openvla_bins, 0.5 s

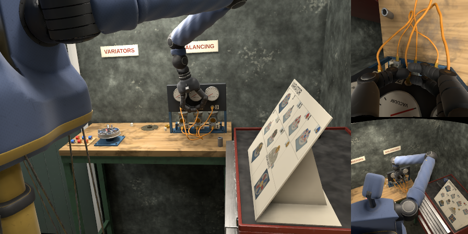R 105 -36 1568, 32 87 38, -94 24 23, 0, tips 0 -12 158, 15 5 160, -15 11 161. Base. Camera 579, -7 -95 -30

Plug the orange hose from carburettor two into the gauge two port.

128 130 123 128 128 128 0 128 130 127 128 126 127 128 127 127 128 128 128
